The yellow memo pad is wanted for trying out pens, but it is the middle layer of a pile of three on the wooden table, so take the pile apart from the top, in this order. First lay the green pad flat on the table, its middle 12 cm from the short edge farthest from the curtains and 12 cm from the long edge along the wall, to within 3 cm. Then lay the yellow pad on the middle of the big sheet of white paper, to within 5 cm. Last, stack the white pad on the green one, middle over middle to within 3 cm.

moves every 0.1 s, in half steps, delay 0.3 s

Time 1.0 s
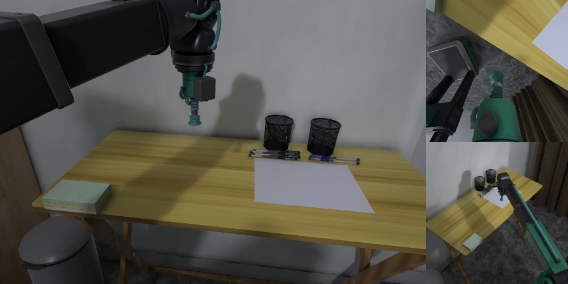C526 R489549364500600500579500561040e475505343

hold
R491502502
R475506505
R450514509
R425520514
R405526518
R399528520
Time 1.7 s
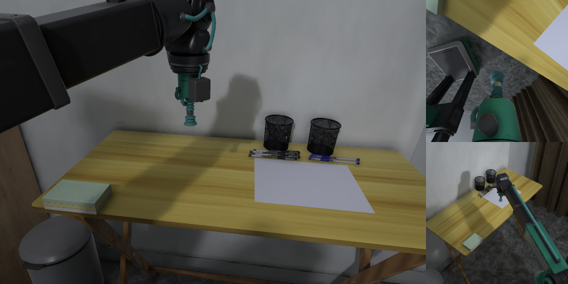C526 R486549364500600500579500561040e473506344

R398528519
R398530519
R398534519
R399536520
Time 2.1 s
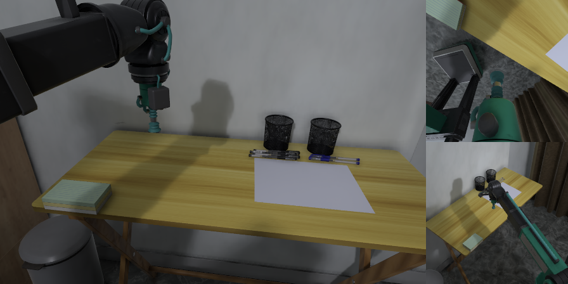C526 R466555368500600500579500561040e457510346

R401538519
R401540519
R405546518
R408550518
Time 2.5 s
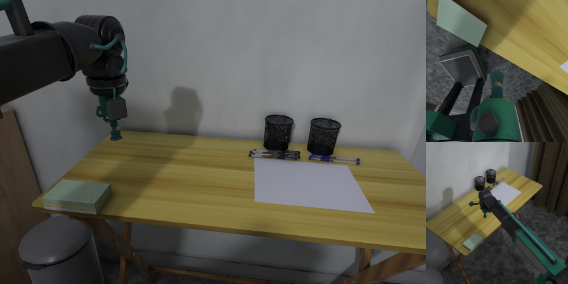C526 R445562372500600500579500561040e439516348

R412560517
R424564515
R448562510
R471550506
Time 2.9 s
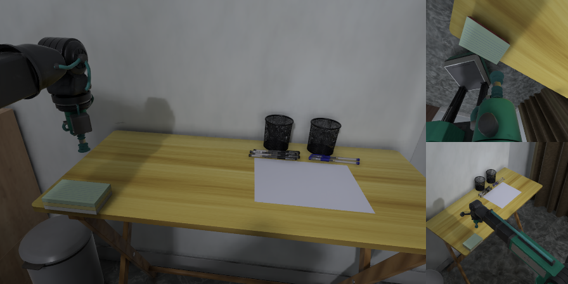C526 R426572376500600500579500561040e422524351

R488532502
hold
hold
hold
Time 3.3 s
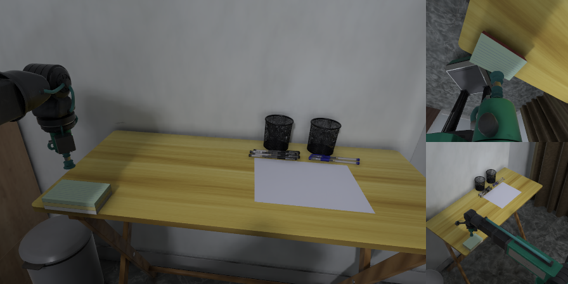C526 R416583378500600500579500561040e412534353

R502502499500500500460
R503512497
R507526496
R507544496
R507556496
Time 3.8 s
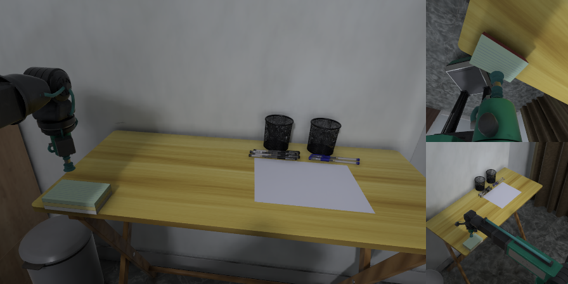C526 R416584378500600500579500561040e412536353

R506552498
R503540500
R500526500
R500516500
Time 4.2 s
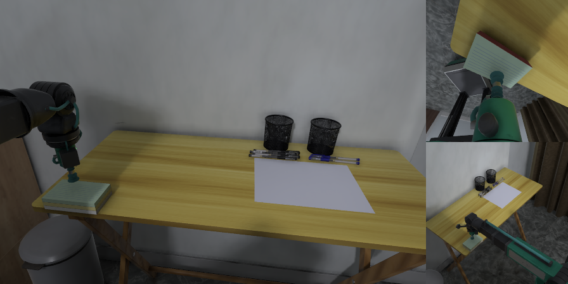C526 R417592377500600500579500561000e413543352

R500508500
R500504500
hold
hold
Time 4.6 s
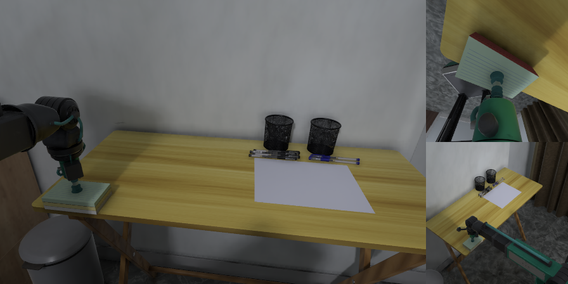C526 R418599377500600500579500561000e413548352

R501488502
R501470507
R506456535
R510456565
R515470592
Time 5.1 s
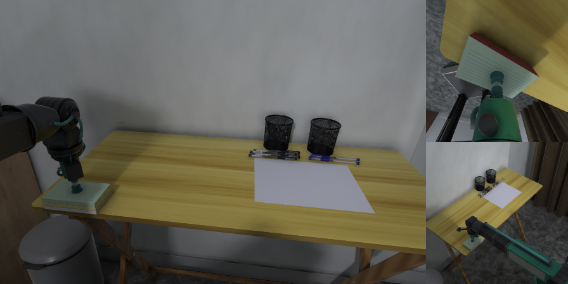C526 R418598377500600500579500561000e413548353

R517482604
R517492606
R517496606
R518500611
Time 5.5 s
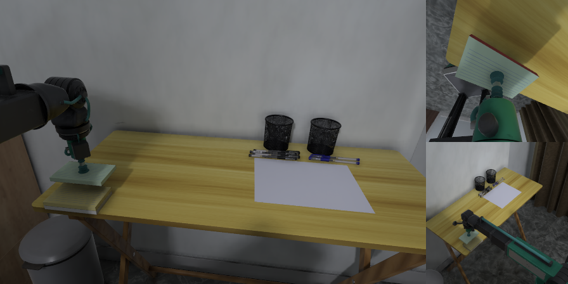C526 R420590389500600500579500561000e415541364

R517500609
R517500609
R518502608
R517508606
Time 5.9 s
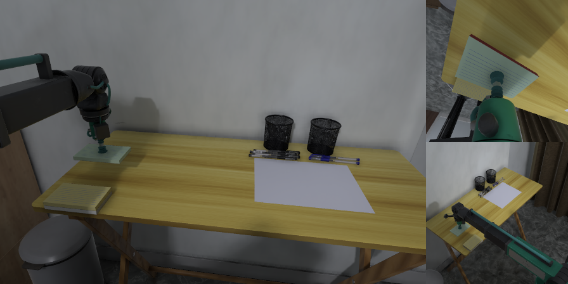C526 R423589411500600500579500561000e419540386

R517516606
R514534593
R512550576
R508556546
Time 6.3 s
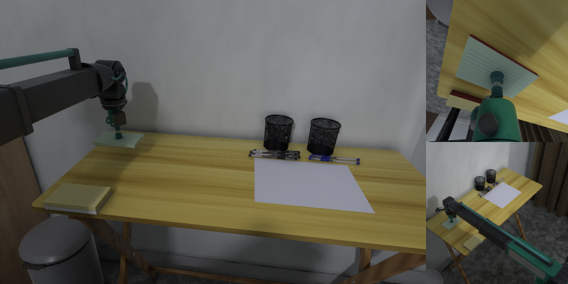C526 R427590433500600500579500561000e423541409

R504552520
R500538503
R500522500
R500508500
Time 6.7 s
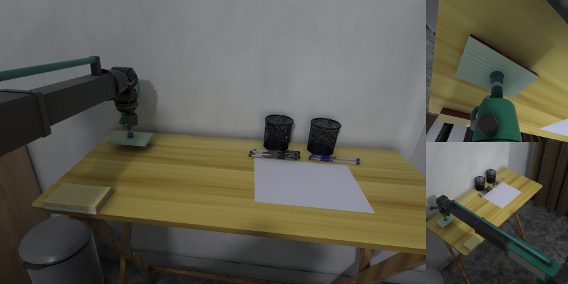C526 R430599449500600500579500561000e425549425

hold
hold
R500504500500500500530
hold
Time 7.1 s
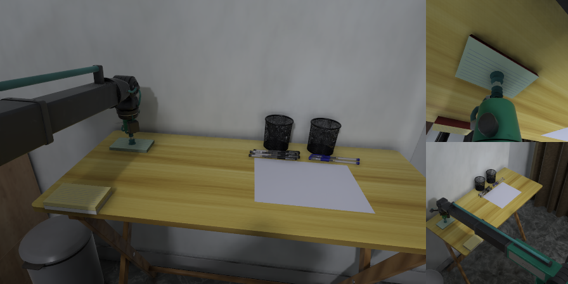C526 R430604450500600500579500561000e425554425

hold
hold
hold
hold
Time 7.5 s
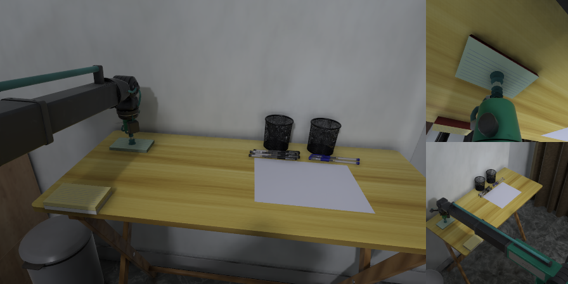C526 R430604450500600500579500561040e425554425

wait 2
R500484500
R500466497
R497440484
R494424465
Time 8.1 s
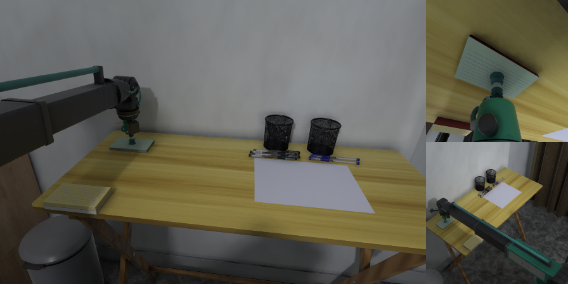C526 R430604450500600500579500561040e425554425

R490432435
R486456412
R483478396
R482488392
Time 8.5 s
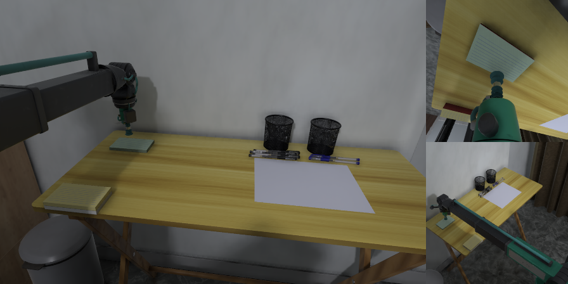C526 R429592445500600500579500561040e425544422

R483496391
R483498391
R483500394
R482500392
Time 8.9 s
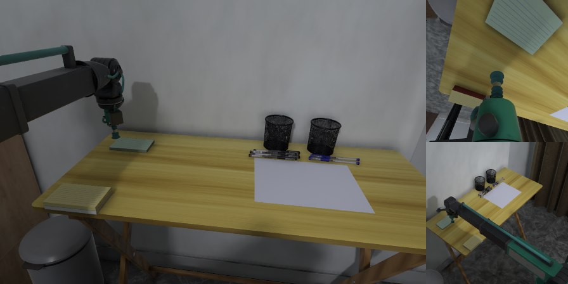C526 R425587424500600500579500561040e422539402

R482502392
R483502394
R483504396
R485506405
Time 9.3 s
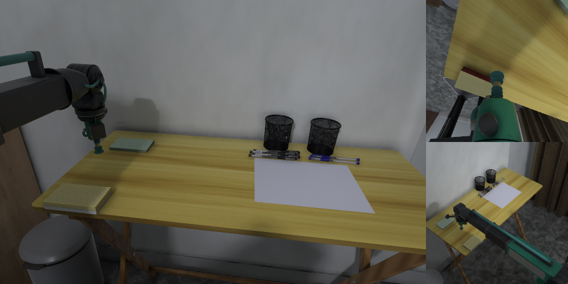C526 R422587401500600500579500561040e418538379

R489512428
R493516458
R497512481
hold
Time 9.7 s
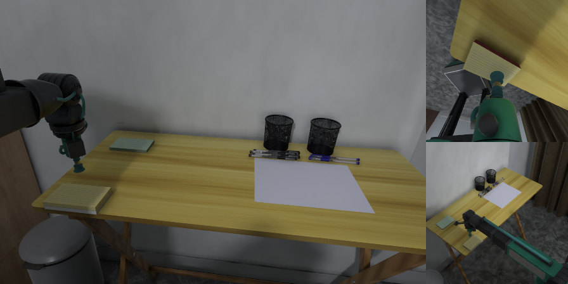C526 R418588381500600500579500561040e414539358

R500500500
hold
R500502500500500500460
R500516500
R500534500
R500546500
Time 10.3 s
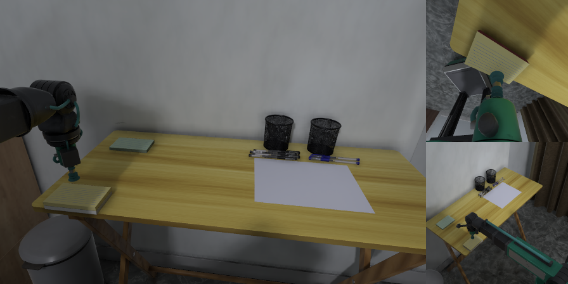C526 R418590377500600500579500561040e413541352

R500550500
R500538500
R500526500
hold
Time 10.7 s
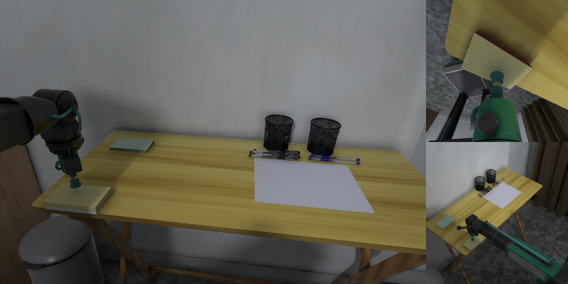C526 R418596377500600500579500561000e413546352

hold
R503486500
R510468502
R541456508
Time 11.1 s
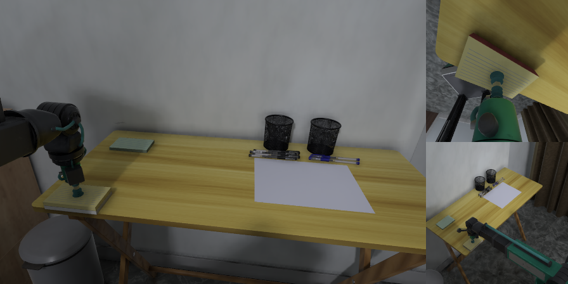C526 R418601377500600500579500561000e413550352

R577456513
R603468520
R612484520
R617494521
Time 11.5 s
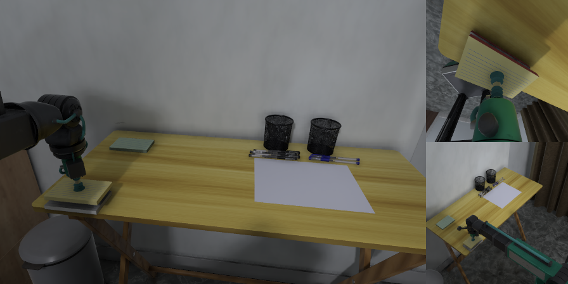C526 R421596377500600500579500561000e416546353

R616498522
R616500522
R616500522
R617500521
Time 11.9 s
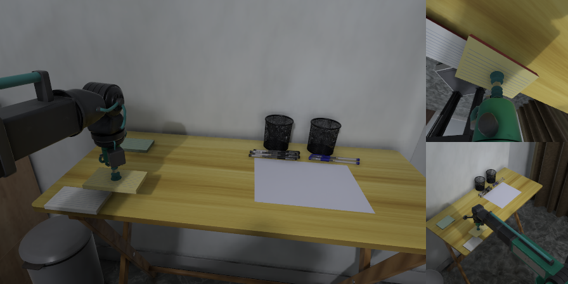C526 R443592381500600500579500561000e436542358

R615498521
R616498522
R616500522
R617500521
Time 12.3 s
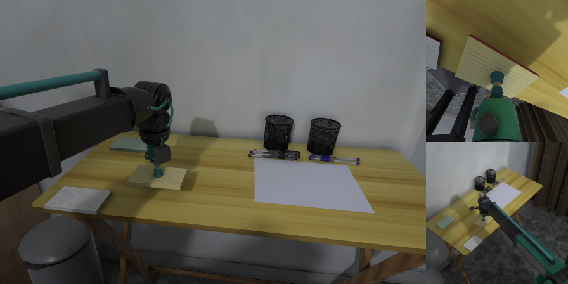C526 R467592386500600500579500561000e457543363

R615500521
R615500521
R615500521
R615498521
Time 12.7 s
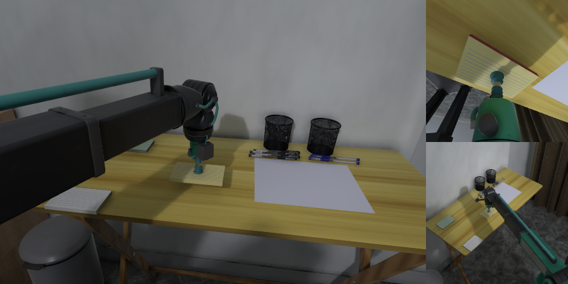C526 R492592390500600500579500561000e479543368

R615498521
R616500522
R616502522
R619502522
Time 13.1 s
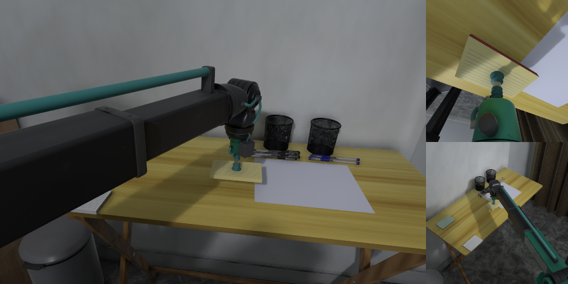C526 R516592394500600500579500561000e501543374

R612506520
R609518520
R601532520
R570544514
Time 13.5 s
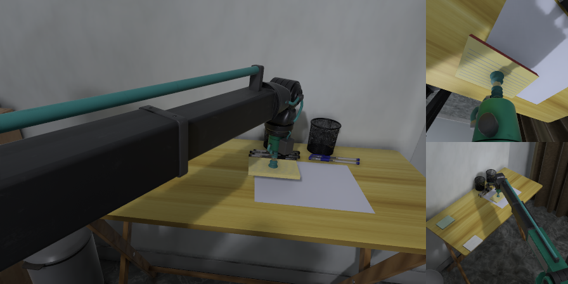C526 R540592399500600500579500561000e524543379

R535550507
R511542501
R502526499
R499510498
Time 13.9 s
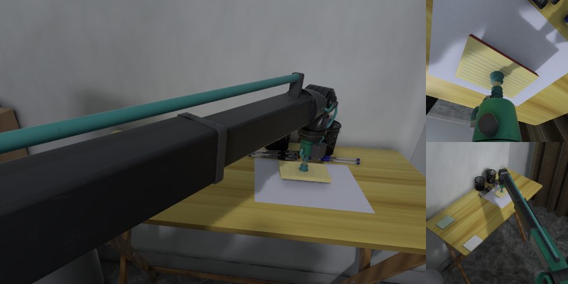C526 R560598402500600500579500561000e543548384

hold
hold
R500506500500500500530
hold
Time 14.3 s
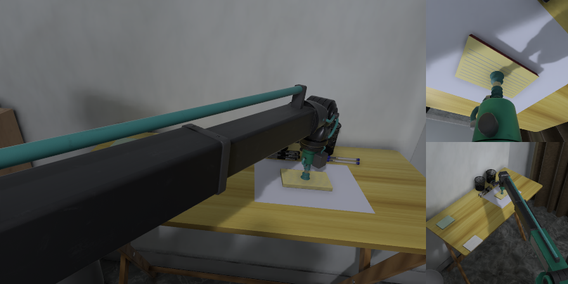C526 R561604402500600500579500561000e544554384

hold
hold
hold
hold
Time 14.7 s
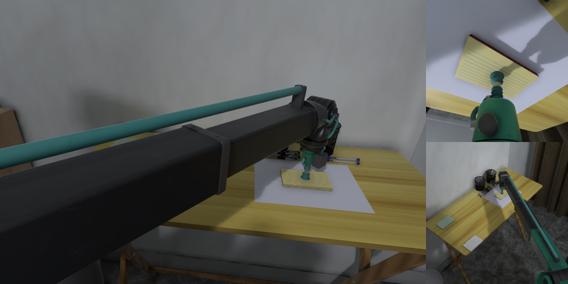C526 R561604403500600500579500561000e544554384

hold
hold
R498482501
R494460500
R472438495
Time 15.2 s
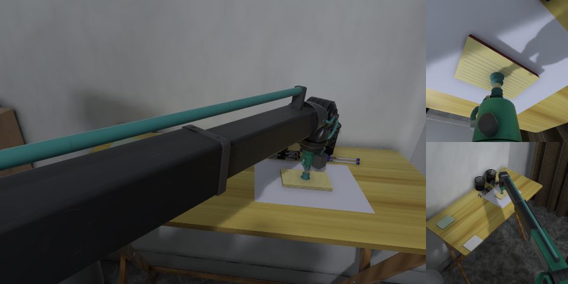C526 R561605402500600500579500561040e544554384

R443432488
R410448484
R392470481
R383486479
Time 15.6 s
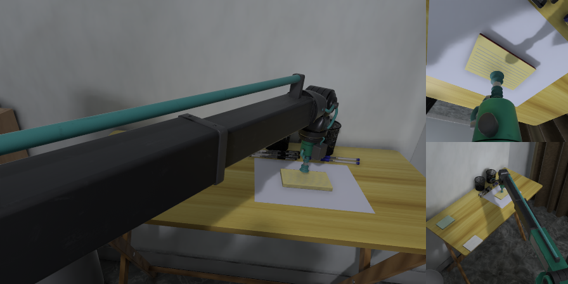C526 R558596402500600500579500561040e542548384

R384494478
R383498479
R383500479
R383500479
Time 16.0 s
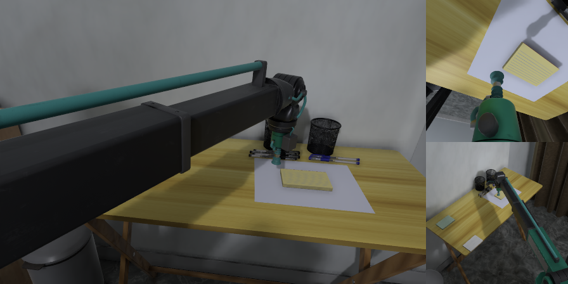C526 R536590398500600500579500561040e523541379

R384502478
R381502478
R381500478
R383498479
